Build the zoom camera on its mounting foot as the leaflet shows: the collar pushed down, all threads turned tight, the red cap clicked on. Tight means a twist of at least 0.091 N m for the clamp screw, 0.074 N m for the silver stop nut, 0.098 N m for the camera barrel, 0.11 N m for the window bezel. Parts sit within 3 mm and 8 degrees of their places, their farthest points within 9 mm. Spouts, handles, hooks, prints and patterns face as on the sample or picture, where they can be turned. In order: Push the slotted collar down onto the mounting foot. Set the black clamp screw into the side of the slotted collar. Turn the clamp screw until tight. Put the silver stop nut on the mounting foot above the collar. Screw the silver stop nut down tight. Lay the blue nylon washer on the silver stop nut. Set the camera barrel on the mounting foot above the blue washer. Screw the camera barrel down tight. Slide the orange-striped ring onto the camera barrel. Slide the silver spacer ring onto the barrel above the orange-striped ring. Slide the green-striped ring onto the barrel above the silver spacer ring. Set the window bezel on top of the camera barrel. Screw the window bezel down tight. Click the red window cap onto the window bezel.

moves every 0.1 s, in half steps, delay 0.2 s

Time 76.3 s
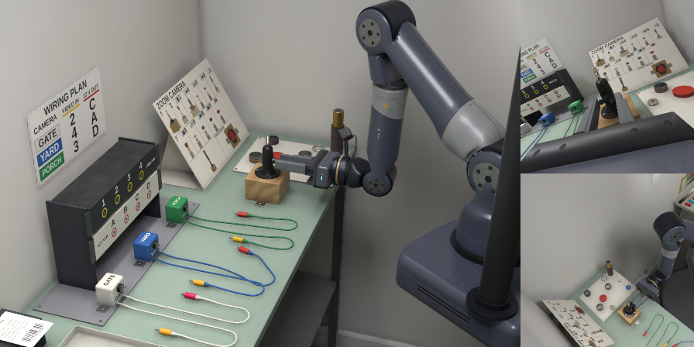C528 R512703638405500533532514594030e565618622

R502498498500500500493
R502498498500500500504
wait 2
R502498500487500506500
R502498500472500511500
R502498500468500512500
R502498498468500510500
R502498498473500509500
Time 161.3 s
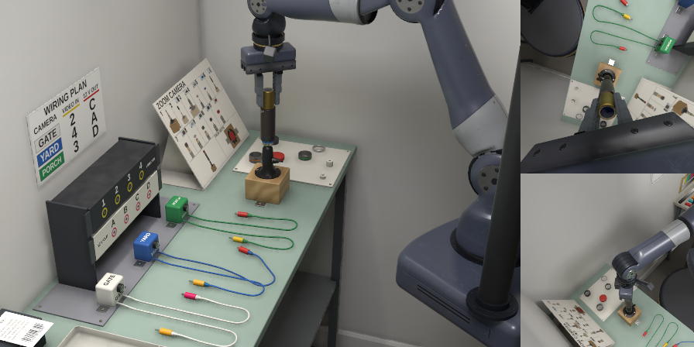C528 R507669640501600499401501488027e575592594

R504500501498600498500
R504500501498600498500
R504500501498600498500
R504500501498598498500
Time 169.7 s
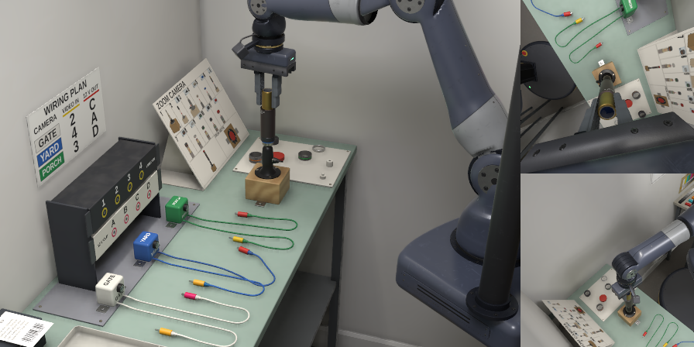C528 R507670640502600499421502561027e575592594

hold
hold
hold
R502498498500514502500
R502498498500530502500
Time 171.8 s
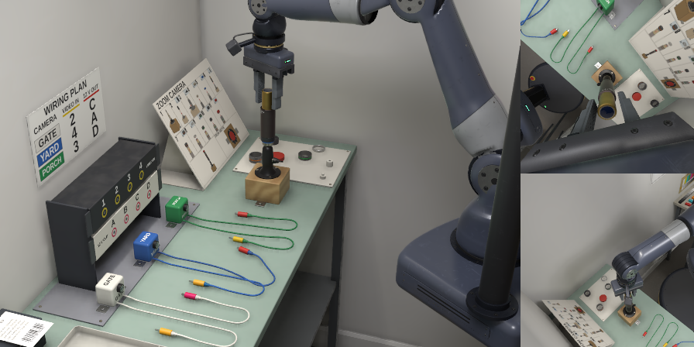C528 R507670640501600499431501572041e575592594

R502478500
R504456501500500500509
R506442503500502502500
R509442507501506508500
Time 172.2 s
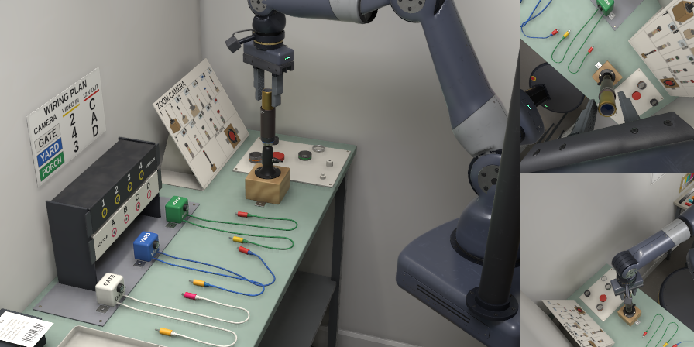C528 R507665640501600499431501572044e576592594

R520482517500516516500
R531528526499524522500
R532554532499526526500
R532560532499526526500
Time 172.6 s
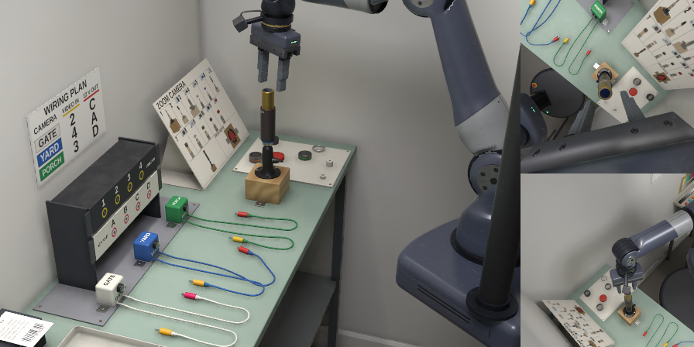C528 R510662643491600499439495579050e582588593

R528560532497526526500
R522558533494524528500
R516560536494524528500
R509560537493524527500
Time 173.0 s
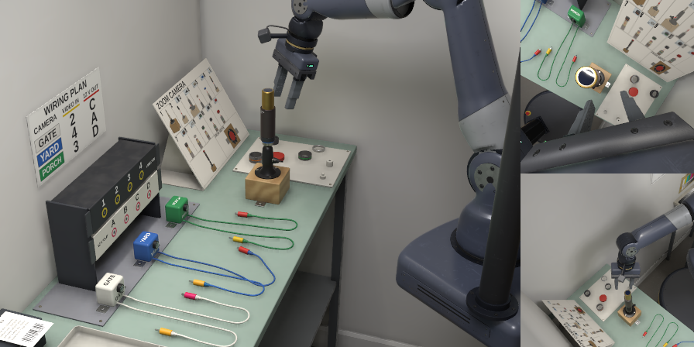C528 R516675650471596500458487590050e588586595

R501558540491524527500
R494558544491524527500
R486558547489522527500
R478558550489522527500
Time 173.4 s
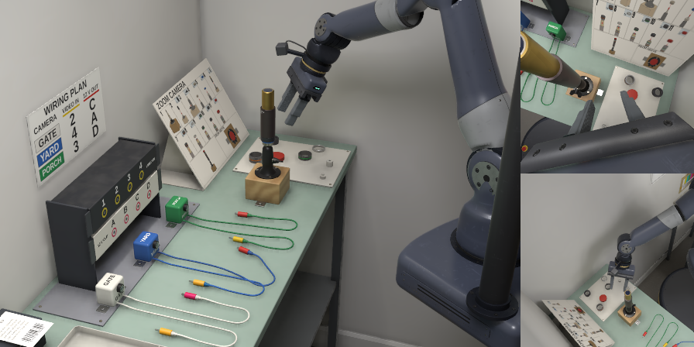C528 R516689659452588501478487597050e588590603

R473556551487522527500
R472554549487520527500
R470556549487518527500
R468558544487516525500
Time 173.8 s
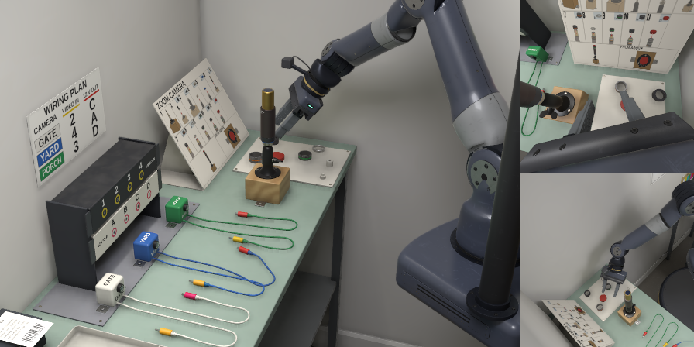C528 R510701670435576502497495600050e583600617

R472548529490512517500
R478534511
R488516502
hold
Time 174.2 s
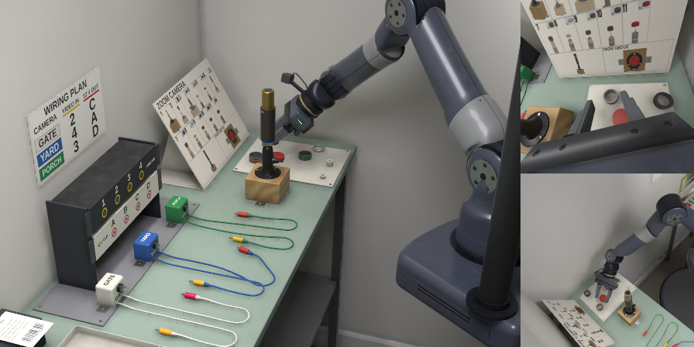C528 R504712677427568502505502600050e579611626

R502498498500500502500
hold
hold
hold
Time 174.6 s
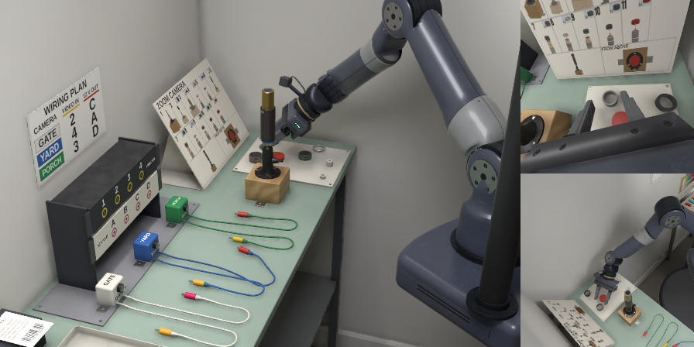C528 R503713677426568503506502600050e578612627

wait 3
R500498498
hold
R500498498
hold
hold
R494510499
R486524500
R480532501
R479534503
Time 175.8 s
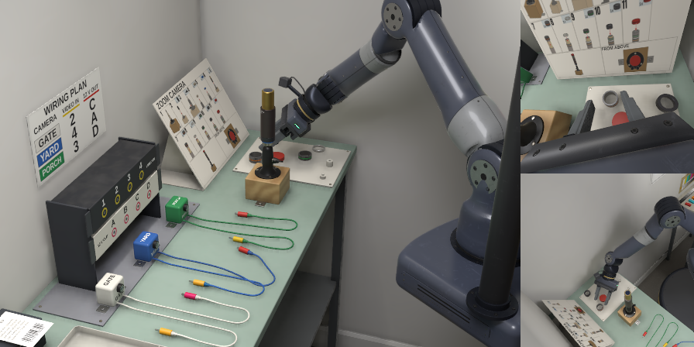C528 R501716677426568502505502600050e577614627

R484528502
R488520500
R496508499
R500502500
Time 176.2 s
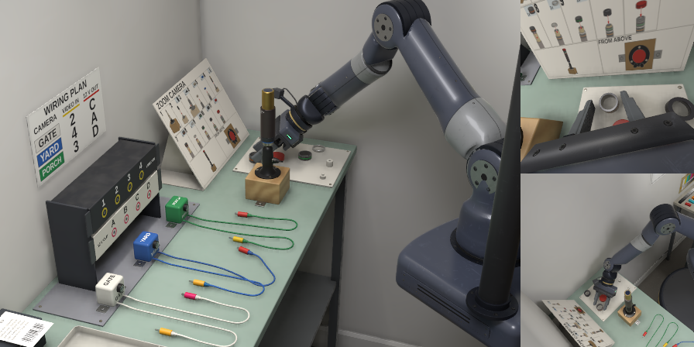C528 R497722678426568502505502600050e573620630

hold
hold
hold
R502498500500500500480
hold
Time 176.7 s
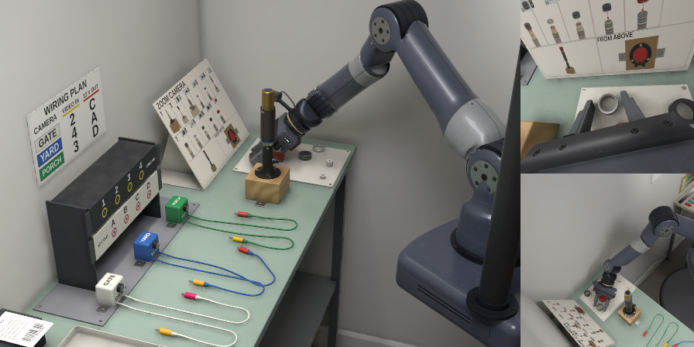C528 R497723678426568502505502600050e573620630

hold
hold
hold
hold
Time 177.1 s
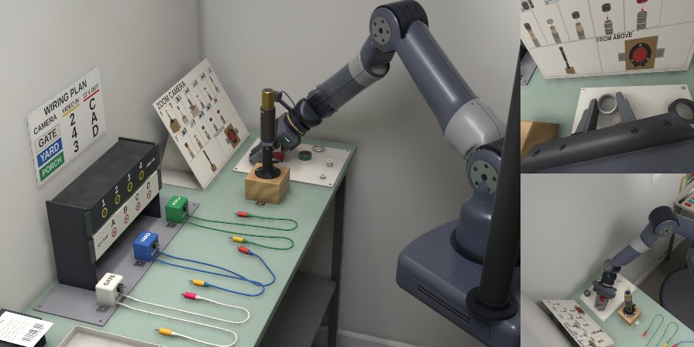C528 R497723678426568502505502600033e573620630

R500498498500500500495
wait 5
R502480498
R502458498
R502432496
R503414494
R505404489
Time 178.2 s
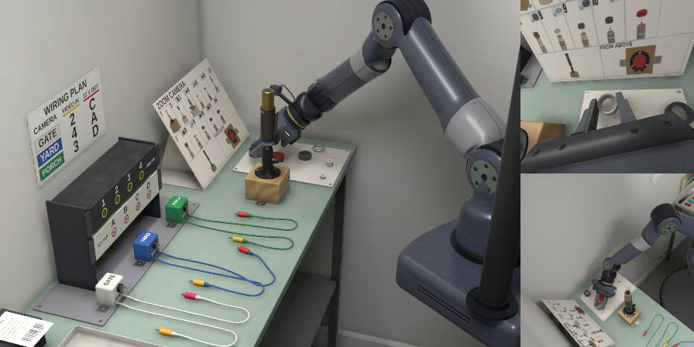C528 R497714678426568503505502600033e575615627

R504400484
R505402478
R507402475
R508402471
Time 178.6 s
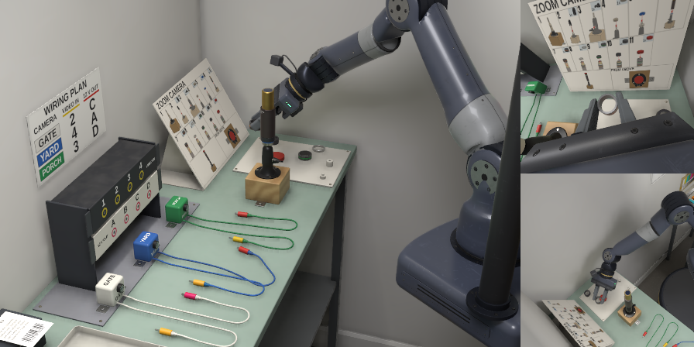C528 R498691674427568502506502600033e580603618

R506402467
R507404461
R509406457
R510408455
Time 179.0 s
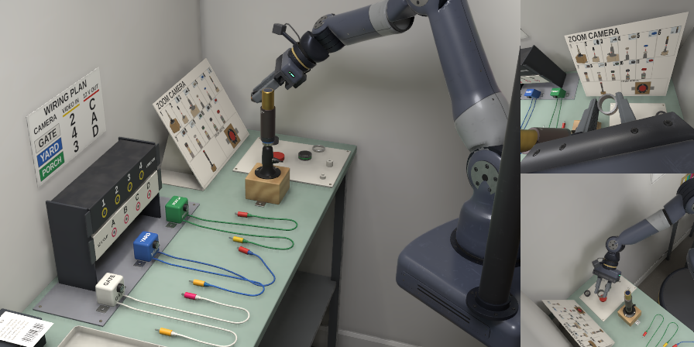C528 R499673667427568503506502600033e587592606

R510414451
R512432435
R515456417
R517482413
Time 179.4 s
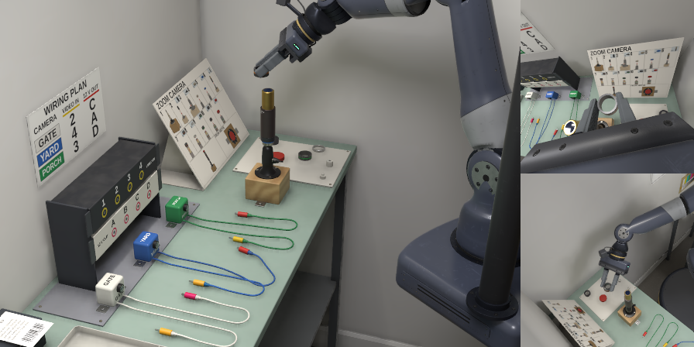C528 R502654653427568503506502600033e595584593

R516504421
R509520447
R505526474500500500500
R503518492
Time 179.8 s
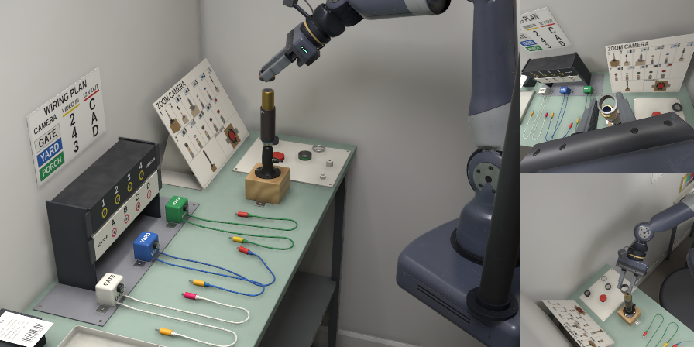C528 R504655639427568503506502600033e601580583

R502506500
hold
hold
hold
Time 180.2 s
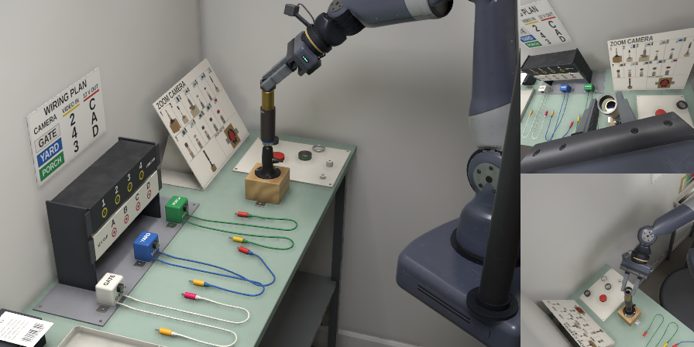C528 R504657639427568503506502600033e601580583

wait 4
R502500502
R501502504
R502504502
R502504500
R502506500
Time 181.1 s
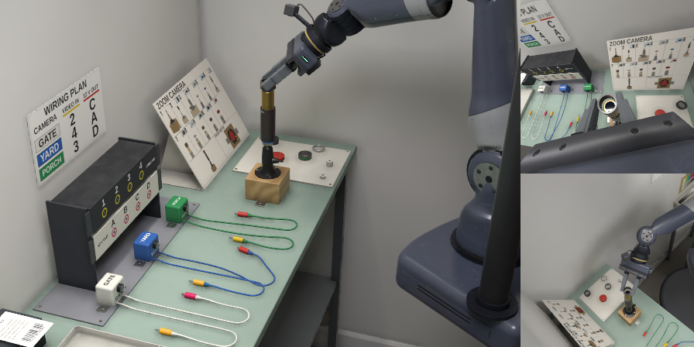C528 R504658639427568503506502600033e600580583

R502508500
R502508500
R500508498
R500508498
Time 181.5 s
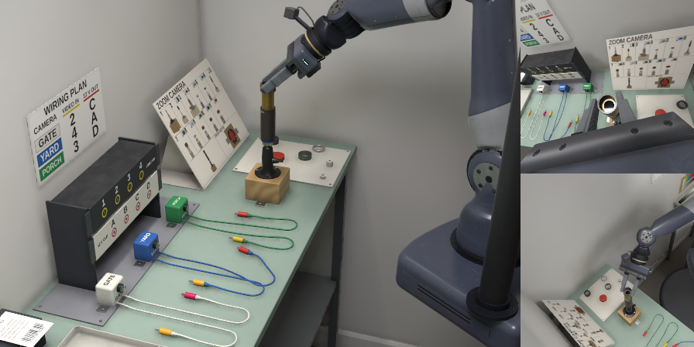C528 R504659640427568503506502600033e600580584

R502510500
R502510500
R502510500
R502508498
